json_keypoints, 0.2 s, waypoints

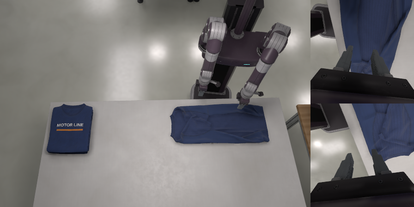R 325 -201 221, 0 0 -100, 100 0 0, 47. L 383 56 213, 1 0 -100, 100 -6 1, 47. Base. Camera 1166 -386 1732, -43 -6 -90, -13 99 -1
{"right": {"points": [324.8, -200.9, 341.2, 291.4, -200.8, 221.2, 358.3, -200.8, 221.2]}, "left": {"points": [381.7, 55.8, 332.9, 416.4, 54.1, 213.3, 349.9, 58.2, 212.5]}, "base": [0.0, 0.0, 0.000]}

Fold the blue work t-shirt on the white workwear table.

{"right": {"points": [326.1, -201.9, 340.6, 292.5, -201.7, 220.7, 359.4, -201.6, 220.6]}, "left": {"points": [382.9, 54.8, 332.5, 417.3, 53.3, 212.8, 350.8, 57.5, 212.2]}, "base": [-9.9, 4.1, -0.009]}
